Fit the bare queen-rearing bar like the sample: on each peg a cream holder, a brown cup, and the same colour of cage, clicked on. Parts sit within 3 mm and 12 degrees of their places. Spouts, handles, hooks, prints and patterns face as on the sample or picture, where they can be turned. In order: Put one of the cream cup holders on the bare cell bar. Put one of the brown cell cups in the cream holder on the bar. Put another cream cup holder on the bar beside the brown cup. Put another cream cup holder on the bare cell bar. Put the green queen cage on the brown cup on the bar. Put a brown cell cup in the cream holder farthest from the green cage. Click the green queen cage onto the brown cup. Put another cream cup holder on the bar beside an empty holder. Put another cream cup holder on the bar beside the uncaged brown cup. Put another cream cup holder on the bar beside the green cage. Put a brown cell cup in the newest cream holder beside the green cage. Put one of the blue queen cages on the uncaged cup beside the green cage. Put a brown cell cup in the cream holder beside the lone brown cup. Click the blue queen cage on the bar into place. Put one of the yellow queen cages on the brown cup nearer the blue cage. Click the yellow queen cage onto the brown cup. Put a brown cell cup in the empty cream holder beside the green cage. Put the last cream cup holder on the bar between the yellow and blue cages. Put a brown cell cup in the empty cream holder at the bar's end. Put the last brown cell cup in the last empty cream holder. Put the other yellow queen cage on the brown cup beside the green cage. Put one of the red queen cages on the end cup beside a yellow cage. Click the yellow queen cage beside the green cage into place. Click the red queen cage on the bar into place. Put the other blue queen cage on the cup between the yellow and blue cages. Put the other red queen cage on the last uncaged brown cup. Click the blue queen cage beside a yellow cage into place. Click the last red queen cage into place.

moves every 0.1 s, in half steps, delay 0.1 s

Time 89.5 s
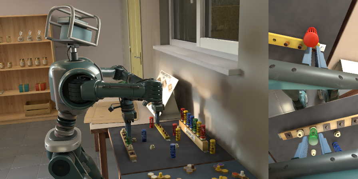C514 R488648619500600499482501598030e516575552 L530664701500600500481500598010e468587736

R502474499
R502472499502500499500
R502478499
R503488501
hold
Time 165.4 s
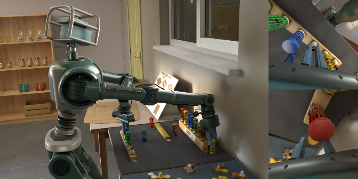C514 R592655597514598489564500577041e514587580 L483658644500600500435500576010e481597718

Re498498501
Re497500499
Re497500499
Re498502496
Re497500499
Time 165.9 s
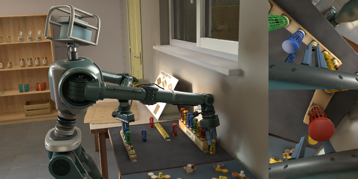C514 R592655597514598489564500577041e514587581 L483658644500600500435500576010e481597718

R500500500500500500500e499498498
Re499496498
R500502500
hold
hold
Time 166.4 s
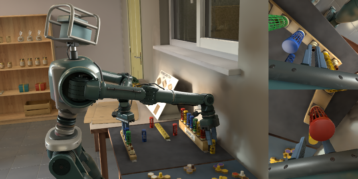C514 R592654597514598489564500577041e514587581 L483658644500600500435500576010e481596718

L500500500
hold
hold
hold
hold
R500500500500500500480 L500500500500500500531
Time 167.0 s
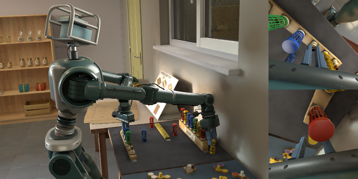C514 R592655597514598489564500577041e514587581 L483658644500600500435500576010e481596718

hold
hold
hold
hold
hold
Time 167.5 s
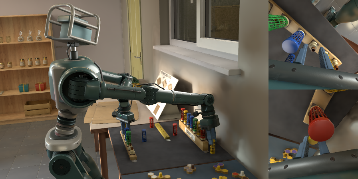C514 R592655597514598489564500577024e514587581 L483658644500600500435500576037e481596718

R500492500500500500497 L500492500
R500476500500500500497 L500476500
R493454499500500500497 L500456500
R482436501500498500497 L500438500
R473428501500498500497 L504430503
